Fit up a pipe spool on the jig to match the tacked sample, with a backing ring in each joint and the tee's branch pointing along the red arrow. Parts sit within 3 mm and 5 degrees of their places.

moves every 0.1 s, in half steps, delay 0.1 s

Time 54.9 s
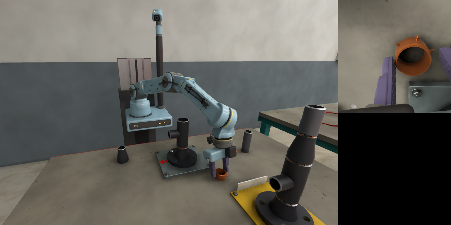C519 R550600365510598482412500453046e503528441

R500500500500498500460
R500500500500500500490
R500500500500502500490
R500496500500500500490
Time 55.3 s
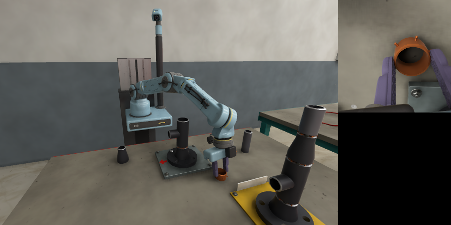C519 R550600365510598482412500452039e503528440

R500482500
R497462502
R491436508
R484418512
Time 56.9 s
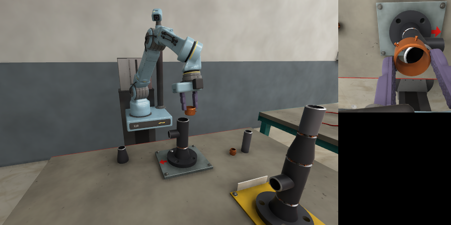C519 R520544387510598481412500452039e480474467

R478520518
R491524508500502500500
R498520501
R500512500
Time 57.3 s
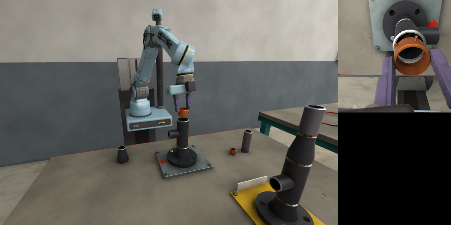C519 R517548389510598482412500453039e479472469

hold
R500500500
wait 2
R500502500
R500506500
R500510500
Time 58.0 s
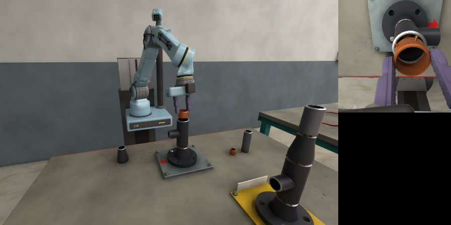C519 R517550389510598481412500453039e479472468

R500512500
R500510500
R500510500
R500510500
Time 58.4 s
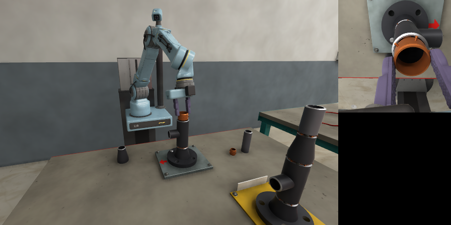C519 R517552389510598481412500453039e479473468

R500510500
R500510500
R500510500
R500508500
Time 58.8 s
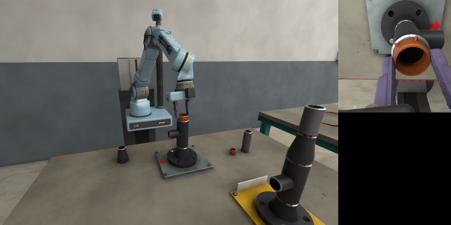C519 R517554389510598481412500453039e480474467

hold
hold
R500500500500500500514
hold
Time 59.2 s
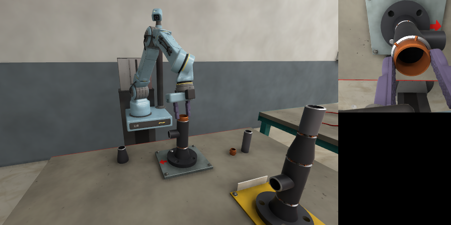C519 R517555389510598481412500453039e480474467

R503500501
R504496502
R504482502
R497468502
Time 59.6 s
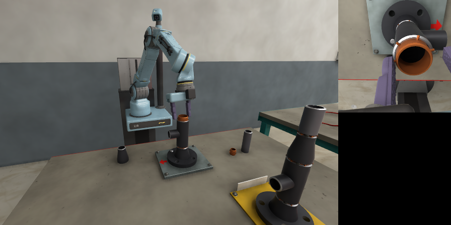C519 R517554389510598481412500453053e480474467

R473470502503500501500
R447482501
R419500502504500502500
R402516503507500503500
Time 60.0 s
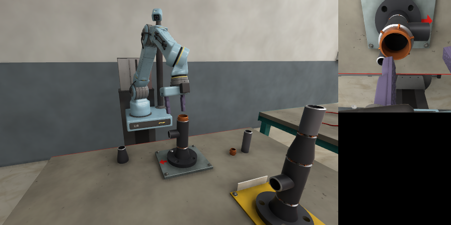C519 R507549390509598483412500453053e474470469

R394528503508500505500
R397536504509500507500
R400542504510500505500
R397546504510500505500
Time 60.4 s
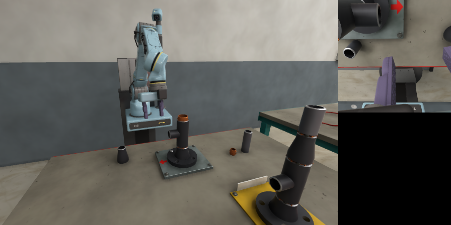C519 R485557391506599490412500453053e466469467

R402550503509500507500
R407554505508500505500
R412562504508500505500
R418568503508500505500
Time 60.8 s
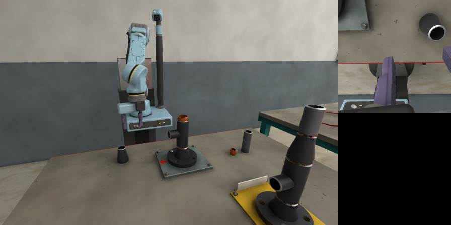C519 R464569391502600496412500453053e459471461

R438568502507500503500
R457564502505500504500
R477552500
R490536499e505518481
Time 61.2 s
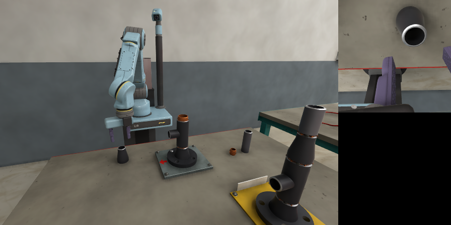C519 R454582392500600500412500452053e456477453

R497518502e507510491
R501504502500500500500
hold
hold
